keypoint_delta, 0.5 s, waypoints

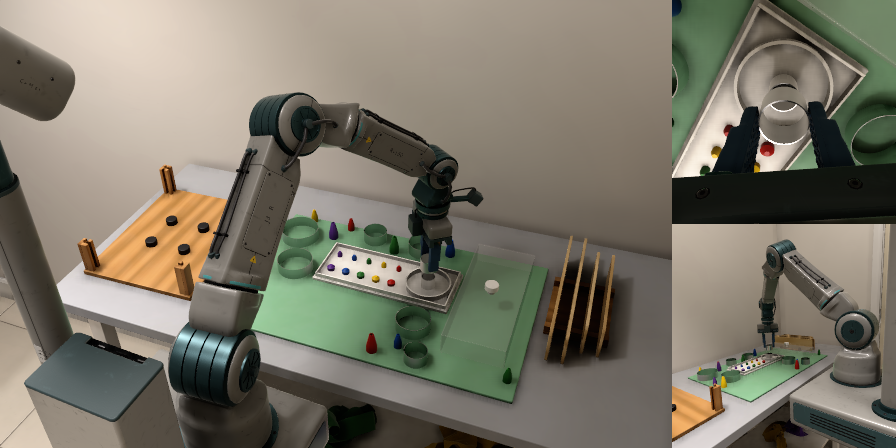R 160 937 1149, 0 100 -1, 23 -1 -97, 37. Base. Camera 1026, -2 59 81, 100 4 0

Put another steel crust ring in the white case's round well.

R500515499502500493498501512
